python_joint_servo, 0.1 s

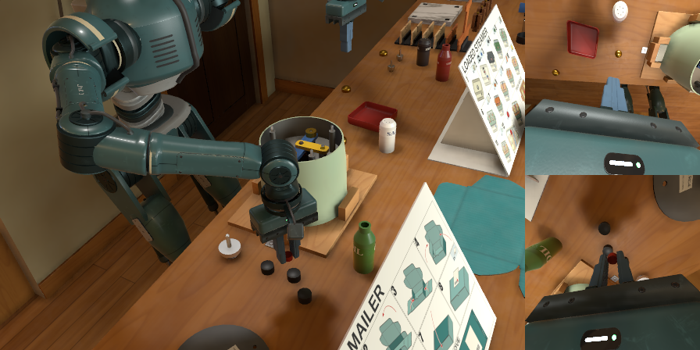R joints 89 44 -103 79 -87 76 68, 538 -283 89, 0 1 -100, -56 -83 -1, 17. L joints 107 59 -94 109 -78 96 -138, 425 264 258, 0 -1 -100, -16 -99 1, 0. Torso joints 393. Base. Camera 882 -836 761, -45 66 -60, 86 50 -10
right.servo_j([1.552, 0.776, -1.795, 1.372, -1.526, 1.329, 1.182])
right.gripper.move(0.017)
left.servo_j([1.869, 1.025, -1.648, 1.904, -1.362, 1.680, -2.416])
left.gripper.move(0.000)
torso.move(0.393)
base.move(0.000, 0.000, 0.000)

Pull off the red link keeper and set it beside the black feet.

right.servo_j([1.459, 0.788, -1.805, 1.244, -1.544, 1.240, 1.165])
right.gripper.move(0.000)
left.servo_j([1.868, 1.023, -1.651, 1.895, -1.367, 1.692, -2.420])
